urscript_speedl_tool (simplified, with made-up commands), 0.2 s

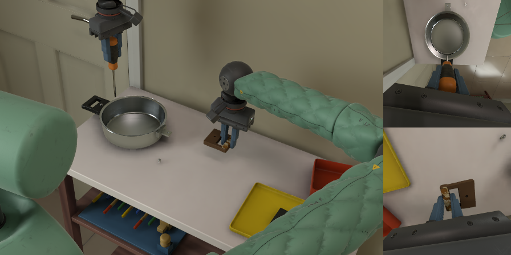R 140 893 1060, -1 100 0, -87 -1 49, 17. L -191 723 1222, -1 100 0, -67 0 -75, 28. Base. Camera 972, 3 62 78, 100 -4 0

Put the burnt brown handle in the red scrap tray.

right: speedl(in_tool([-0.051, -0.230, -0.012, -0.01, 0.00, -0.10]), a=5)
right: rq_move(254)
left: speedl(in_tool([0.000, 0.000, 0.000, 0.00, 0.00, 0.00]), a=5)
left: rq_move(255)
set_base([0.000, 0.000, 0.00])
